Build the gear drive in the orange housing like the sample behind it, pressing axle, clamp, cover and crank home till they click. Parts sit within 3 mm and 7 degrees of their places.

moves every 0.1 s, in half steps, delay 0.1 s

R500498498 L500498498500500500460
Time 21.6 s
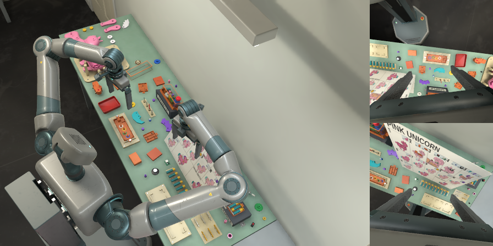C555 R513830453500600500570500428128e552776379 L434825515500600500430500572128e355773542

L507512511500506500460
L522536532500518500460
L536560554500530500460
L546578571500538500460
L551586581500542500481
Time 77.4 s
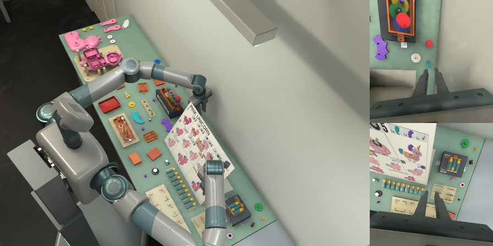C555 R539866409499600501554501416022e529812326 L538888543515599508574484565021e444812549

L496560500
L496534500
L498516500
L498506500
hold
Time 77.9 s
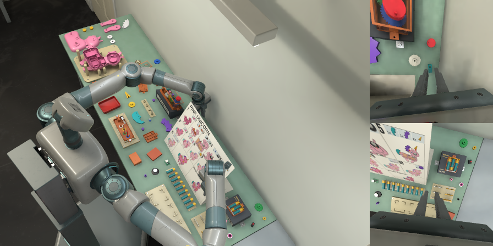C555 R540866409500600500553500415022e530812326 L538897543515599508574483565021e444817549

hold
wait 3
R494498503 L494496501
hold
hold
hold
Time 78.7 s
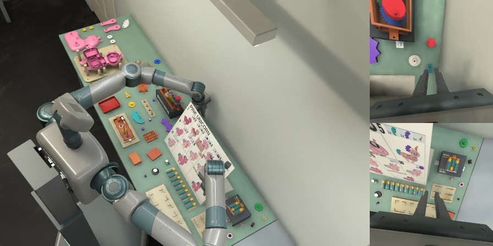C555 R539866410500600500553500415022e530812326 L538897543515599508574483565021e443817549

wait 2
L498502498
L498506498502502500500
L498512498502504500500
L496512500502506500500
L496512500
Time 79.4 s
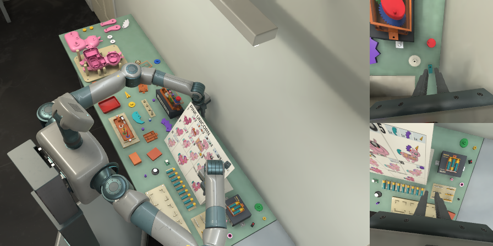C555 R539866410500600500553500415022e530812326 L538898543515598509575483564021e444818549

L496512500500506500500
L496514500e505506493
L498514500500506500500
L498512500
L498512498502506500500
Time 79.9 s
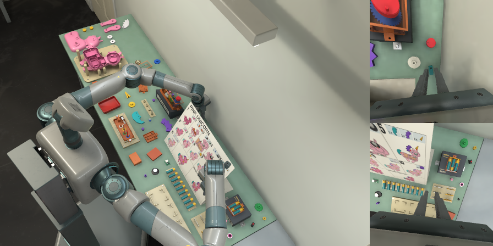C555 R539866410500600500553500415022e530812326 L538901543515598508578483561021e444819548

L496512498
L496512498502506500500
L496508500
L498504500500502500500
hold
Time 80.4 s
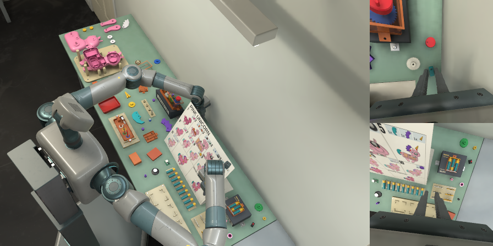C555 R539866410500600500553500415022e530812326 L538904543515598509580482558021e444820548

hold
hold
L496496500500500500479
hold
hold
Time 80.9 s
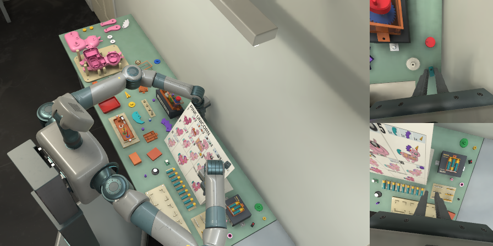C555 R539866410500600500553500415022e530812326 L538904543515598509580483558014e444821548

hold
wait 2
L498464500
L498428500
L498390498
L496372498e498428500
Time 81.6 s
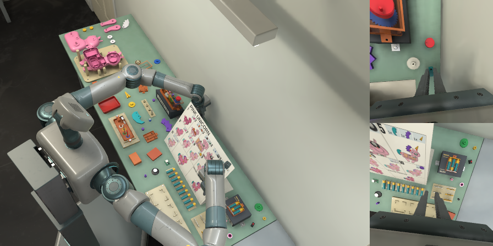C555 R539866410500600500553500415022e530812326 L538897543515598509580482558013e443816549

L496364498e500424496
L496360498e499424492
L490364499498498500500e499426492
L480370500498492500500
L444402502496478500500
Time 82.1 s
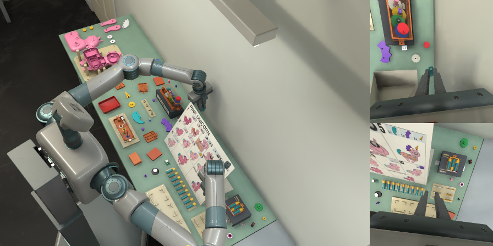C555 R539866410500600500553500415022e530812326 L537870543515598508579483559013e441799549

L404440502492462501500
L372474506490450503500
L360490507488444503500e402480579
L358498505488442503500e405482571
L358500503488442503500e400480565
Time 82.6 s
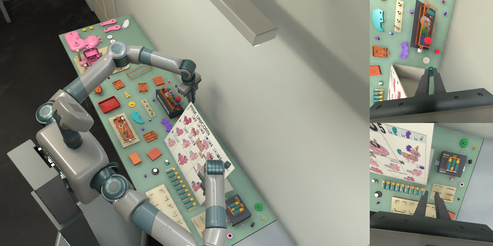C555 R539866410500600500553500415022e530812326 L517859544513599508559486580013e424792564

L355500502489442505500
L356500504489442505500
L354500504489442505500
L356502506490440505500
L356500506491440507500
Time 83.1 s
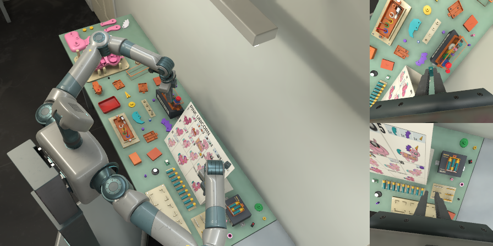C555 R539866410500600500553500415022e530812326 L491859544509599505525493596013e406789573

L356500504493440507500e395492534
L356500504493442507500e392490528
L358502503493442507500
L358502503493442507500
L360508505493442507500
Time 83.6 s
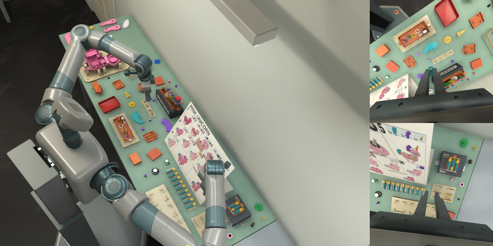C555 R539866410500600500553500415022e530812326 L459859545504600503480498598013e377787581

L382534505495452507500
L410564502496464504500
L446584500498478504500
L474580499e489538509
L492554499
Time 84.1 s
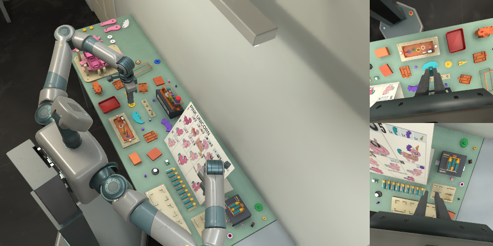C555 R539866410500600500553500415022e530812326 L439869545500600500453500588013e364794584

hold
hold
hold
hold
hold
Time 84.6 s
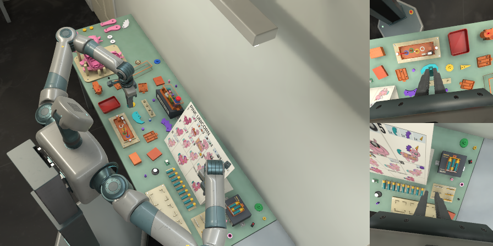C555 R539866410500600500553500415022e530812326 L439874545500600500452500588013e364795584

hold
hold
L498500500
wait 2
B496501500
B484505500
B470510500
B462512501
B466511501
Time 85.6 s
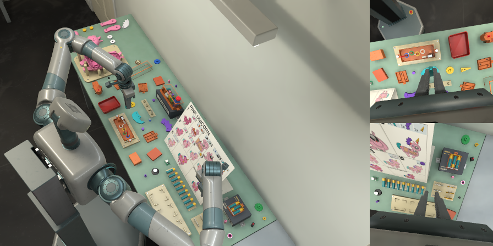C555 R535867408499600500553500415022e524812323 L434875543499600500452499588013e358795581

B479506500
hold
hold
hold
hold
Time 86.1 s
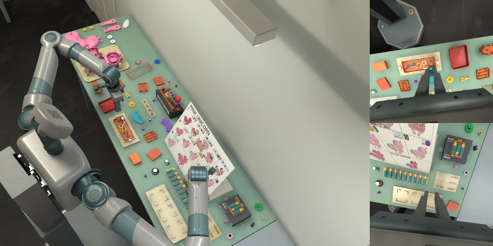C555 R525867403499600500553500416022e516812320 L425875539500600500452500588013e350796577

hold
hold
hold
hold
hold
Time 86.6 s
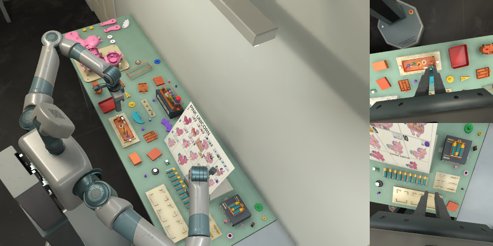C555 R524866403500600500553500415022e515812319 L424875538500600500452500588013e349796577

hold
hold
L494532501502500498500
L494566501502500496500
L494586501
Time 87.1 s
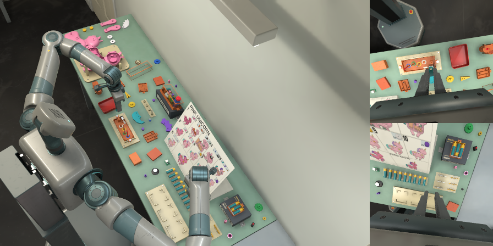C555 R524866403500600500553500415022e515812319 L424875538500600501452499588013e349796577

L496580500
L496556498
L496532498
L498512498
L498506500
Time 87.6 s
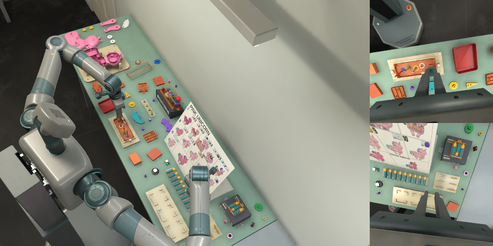C555 R525866403500600500553500415022e515812319 L423890538501600501452500588013e350805578

hold
L498502500
hold
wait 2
L498502500
L498506500
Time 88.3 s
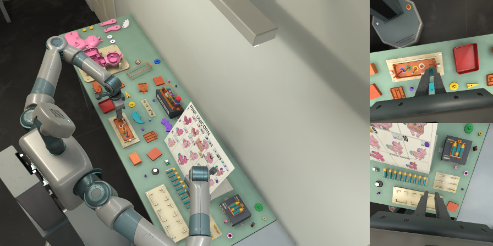C555 R525866403500600500553500415022e515812319 L423891538502600501452500588013e350805578

L498510500
L498512500
L498512500
L498512498
L498510498
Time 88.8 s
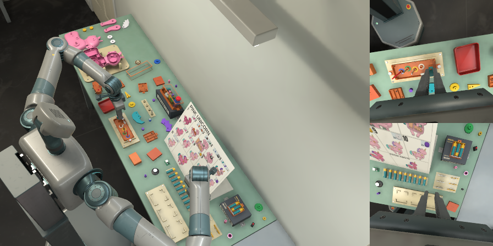C555 R525866403500600500553500415022e515812319 L423893538502600501452500588013e350807578

hold
L498498500
hold
hold
hold
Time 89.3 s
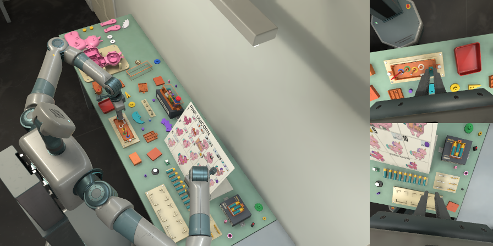C555 R525866403500600500553500415022e515812319 L424894538502600501452500588013e350807578

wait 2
L498500498
L498504498
L498510498
L498516498
L498520498
L498522498
L498526498
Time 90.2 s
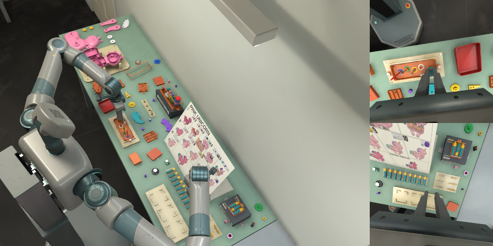C555 R524866402500600500553500415022e515811319 L424895538502600502452499588013e351808579

L496528500
L496524500
L496512500
L496500500
L496498500
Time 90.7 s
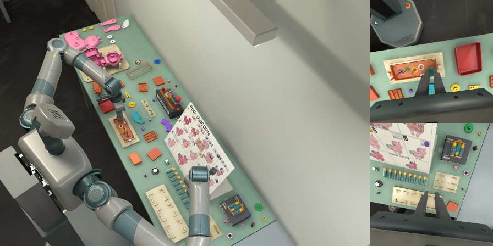C555 R525866402500600500553500415022e515812319 L424895538502600501452500588013e351808578

L496498500500500498500
hold
hold
L498498498
hold
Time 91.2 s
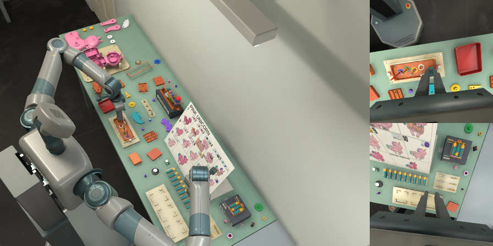C555 R525866403500600500553500415022e515812319 L423895538502600501452500588013e350808579

L498498498500500500510
L498498500500500500508
hold
hold
L498494500
L498486498498500502500
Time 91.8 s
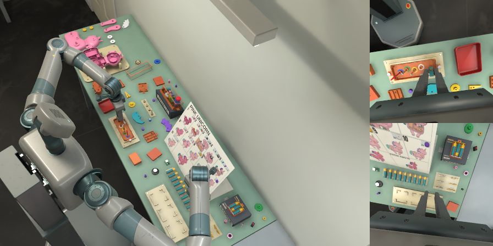C555 R525866403500600500553500415022e515812319 L423895538502600501452500588021e350808579

L498482498498500504500
hold
hold
hold
hold
